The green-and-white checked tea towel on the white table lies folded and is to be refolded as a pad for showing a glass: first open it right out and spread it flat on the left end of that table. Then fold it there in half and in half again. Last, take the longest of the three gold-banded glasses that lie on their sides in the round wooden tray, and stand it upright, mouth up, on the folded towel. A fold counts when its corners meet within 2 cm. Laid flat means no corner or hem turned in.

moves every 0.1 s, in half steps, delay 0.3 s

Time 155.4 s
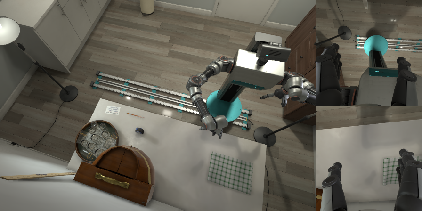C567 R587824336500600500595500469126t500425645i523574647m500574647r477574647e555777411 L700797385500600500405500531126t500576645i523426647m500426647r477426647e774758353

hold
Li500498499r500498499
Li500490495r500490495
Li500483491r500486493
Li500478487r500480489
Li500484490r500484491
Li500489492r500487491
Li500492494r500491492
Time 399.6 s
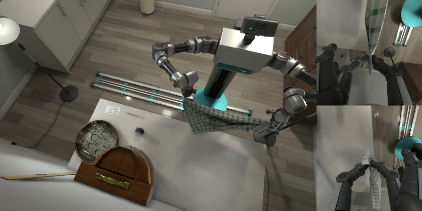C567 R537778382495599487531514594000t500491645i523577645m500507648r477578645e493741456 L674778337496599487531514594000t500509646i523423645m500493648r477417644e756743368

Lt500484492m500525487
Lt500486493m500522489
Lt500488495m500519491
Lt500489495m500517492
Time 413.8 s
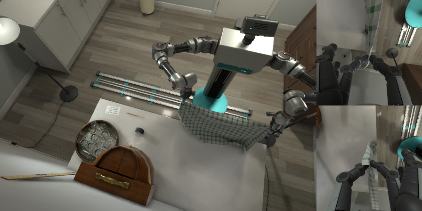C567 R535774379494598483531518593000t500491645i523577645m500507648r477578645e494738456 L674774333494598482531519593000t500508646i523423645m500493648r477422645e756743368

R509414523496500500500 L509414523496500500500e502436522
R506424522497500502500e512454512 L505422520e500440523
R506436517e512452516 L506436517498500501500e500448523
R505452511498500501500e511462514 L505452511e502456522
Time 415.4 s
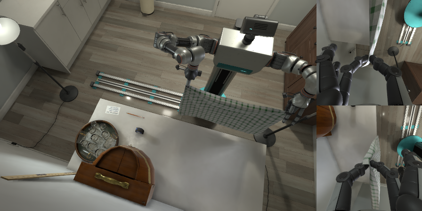C567 R538741388493597477530524592000t500491645i523577645m500507648r477578645e498721462 L677741342492597477531524592000t500508646i523423645m500493648r477422645e756721377

R512544493 L515546493504500500500
R520556490506500499500 L522560489506500499500
R523564488506500499500 L525568487506500499500
R521568488505500497500 L522570486506500499500
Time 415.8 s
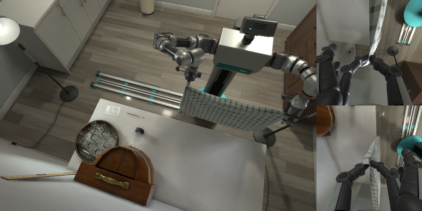C567 R538745388493597479530523593000t500491645i523577645m500507648r477578645e498722461 L678745342493597478531523592000t500508646i523423645m500493648r477422645e758723376

R515570486507500496500 L517570485506500499500
R508566474 L510566475505500497500e508522498
R501558460503500498500 L504558460503500498500e500518493
R494546448500500500500 L497546445498500501500
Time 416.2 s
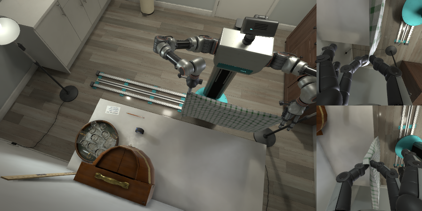C567 R543761385494598483531518594000t500491645i523577645m500507648r477578645e497729456 L683761339494598483531518593000t500508646i523423645m500493648r477422645e763733376

R489532436495500503500 L489532436494500501500
R485520432490500503500e514502468 L483520433492500502500
R479514431490500503500e513500471 L479514431490500503500
R477514432492500502500e515500470 L479514431490500503500
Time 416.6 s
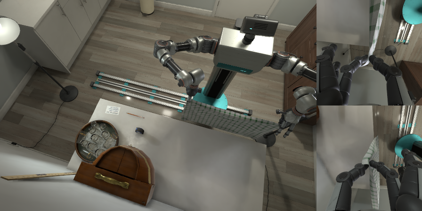C567 R543772377495599485531515594000t500491645i523577645m500507648r477578645e498731451 L683772331495599485531516594000t500508646i523423645m500493648r477422645e762736374

R479518431492500502500e515506467 L479516431492500502500
R480522433492500502500 L479522431492500502500
R478524434492500502500 L477526432492500502500
R478528436492500502500 L478528436492500502500
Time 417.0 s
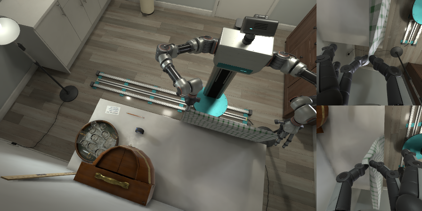C567 R539776362493598480530521593000t500491645i523577645m500507648r477578645e501732444 L680776316493598480531521593000t500508646i523423645m500493648r477422645e756738370

R478530436492500502500 L476530437492500502500e467508480
R478532436494500501500 L477532439494500501500
R479534438494500501500 L479534438494500501500
R479534438492500502500 L478536436492500502500
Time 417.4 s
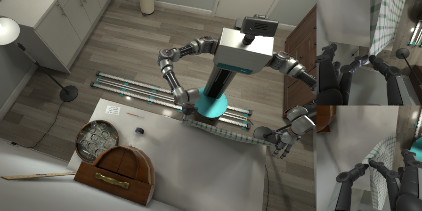C567 R535782347492597476530525592000t500491645i523577645m500507648r477578645e504735436 L675782301492597476531526592000t500508646i523423645m500493648r477422645e749741364

R479534438492500502500 L479534438492500502500
R480530444 L480530444
R483526452495500503500 L483526452495500503500
R485522460 L483520461
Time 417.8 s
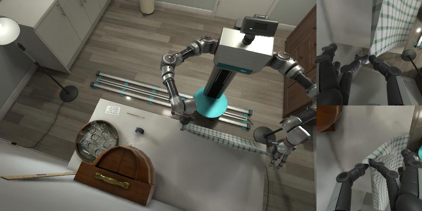C567 R530791332491595472530530591000t500491645i523577645m500507648r477578645e510741426 L670791286491595472530530591000t500508646i523423645m500493648r477422645e738745358

R489516470496502500500 L489516470496500500500e473506491
R493512476496502500500 L493510476e481498495
R492508484497500502500 L494508483
L497504490498500501500
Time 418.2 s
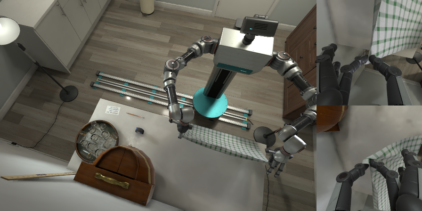C567 R526797322490595469529532590000t500491645i523577645m500507648r477578645e515745420 L667797275490595469530532590000t500508646i523423645m500493648r477422645e731748356

R501500497
L501498502498500501500
hold
hold
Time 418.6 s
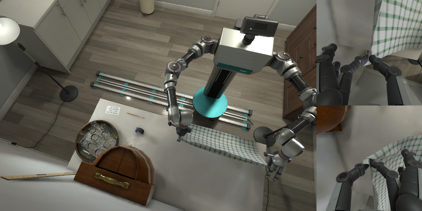C567 R525798318489594468529534589000t500491645i523577645m500507648r477578645e516746419 L666798272489594468530534589000t500508646i523423645m500493648r477422645e729748355

hold
hold
hold
L500500500
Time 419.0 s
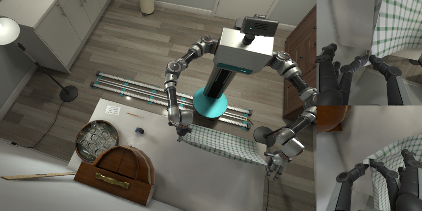C567 R525798318489594468529534589000t500491645i523577645m500507648r477578645e516746419 L666798272489594468530534589000t500508646i523423645m500493648r477422645e729748355

hold
hold
hold
hold
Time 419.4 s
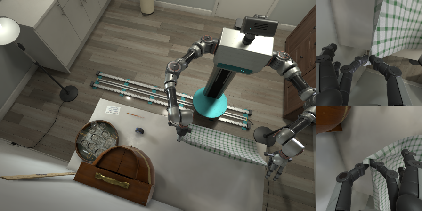C567 R525798318489594468529534589000t500491645i523577645m500507648r477578645e516746419 L666798272489594468530534589000t500508646i523423645m500493648r477422645e729748355

hold
hold
R498500492498500501500 L498500489497500499500
R496500482496500500500 L495500477496500500500
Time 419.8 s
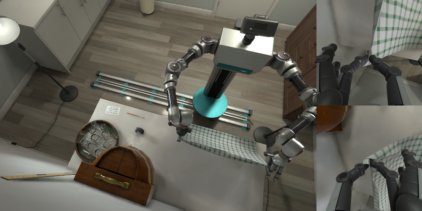C567 R525798318489594468529534589000t500491645i523577645m500507648r477578645e516746419 L666798272489594468530534589000t500508646i523423645m500493648r477422645e729748355

R495502468492500502500 L492502463492500502500
R492506463490500503500 L491504459490500503500
R496520474 L495520473
R499536491 L500536493
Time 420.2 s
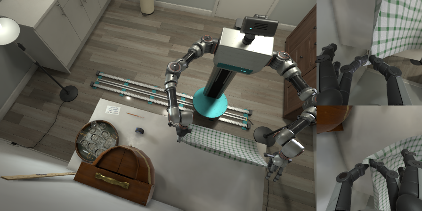C567 R525798316489593465529536588000t500491645i523577645m500507648r477578645e518746417 L665798269489593465530536588000t500508646i523423645m500493648r477422645e726749354

R502546503502500499500 L504546507502500499500
R504548507 L506550510
R505548509503500501500 L507550512502500499500
R506550513 L509550515e519514505
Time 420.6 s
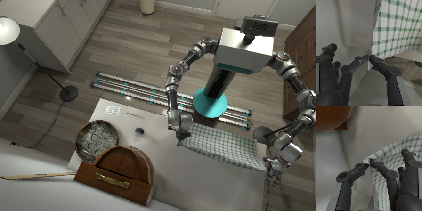C567 R524803311488592462529539587000t500491645i523577645m500507648r477578645e519749415 L664802264488592463529539587000t500508646i523423645m500493648r477422645e724752354

R508548516e489512509 L509546518
R508544521 L509544523
R509534518 L509536518
R506526513 L506526513503500501500
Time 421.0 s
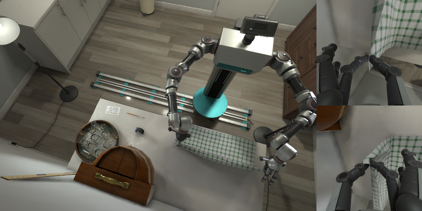C567 R525815313488593464529538588000t500491645i523577645m500507648r477578645e518754416 L666815267489593464530538588000t500508646i523423645m500493648r477422645e728757354

R501514506502500499500 L503512505
R501504502
L500500500
hold
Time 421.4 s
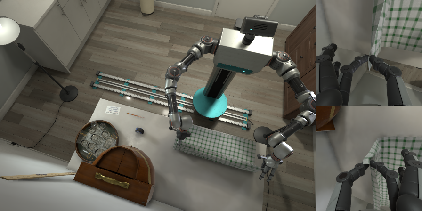C567 R527822317488593464529538588000t500491645i523577645m500507648r477578645e516756418 L667822271488593465529537588000t500508646i523423645m500493648r477422645e731759355

hold
hold
hold
hold
